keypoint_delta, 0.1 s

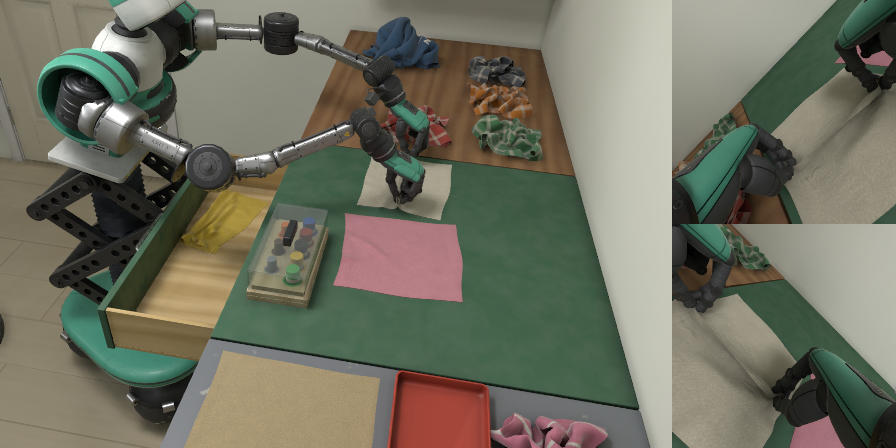R 191 778 1136, 0 100 1, 100 0 3, 0, tips 14 34 124, 24 45 124, 7 47 124, -10 43 56, -22 42 51. L 223 771 1325, 0 100 0, -93 0 37, 0, tips 17 -43 122, 26 -53 126, 6 -51 123, -10 -42 56, -22 -42 51. Base. Camera 1643, 3 60 80, 100 -5 0

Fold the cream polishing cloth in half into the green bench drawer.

R499497499t504529488i495489494m498490494r500500500l501499501 L500495500t501479490i494515493m499507496r500500500l501500500 B500500500
